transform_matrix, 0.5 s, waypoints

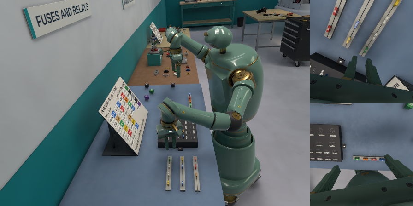R 411 -27 257, 0 0 -100, 0 -100 0, 110. L 567 446 79, 0 0 -100, 100 4 0, 22. Base. Camera 724 1247 765, -11 -87 -48, -98 17 -8
right matrix: 1.000 0.000 -0.001 0.411 0.000 -1.000 0.000 -0.027 -0.001 0.000 -1.000 0.257; gripper: 0.110
left matrix: -0.037 0.999 0.003 0.567 0.999 0.037 -0.002 0.446 -0.002 0.003 -1.000 0.079; gripper: 0.022
base: 0.000 0.000 0.000

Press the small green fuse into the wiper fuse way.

left matrix: 0.253 0.967 0.013 0.577 0.968 -0.253 -0.001 0.462 0.002 0.013 -1.000 0.054
